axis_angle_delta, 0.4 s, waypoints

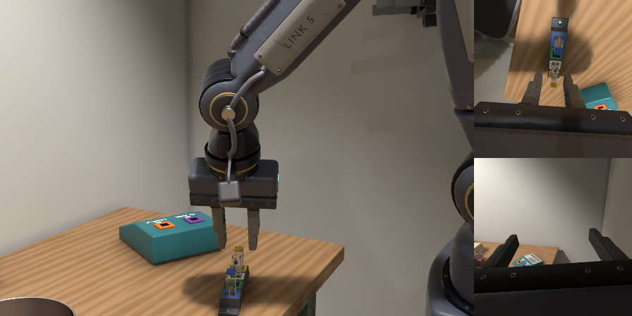R 371 -175 424, 90 43 -7, 43 -90 -5, 110. L 388 273 87, 18 -33 -93, 88 47 0, 32. Camera -22 853 350, 57 -80 -20, -82 -58 0

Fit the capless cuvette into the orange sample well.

right position: 0.0 0.0 0.0
left position: 1.3 -1.7 -2.2; rotation: 0.88 0.48 0.00 13.4
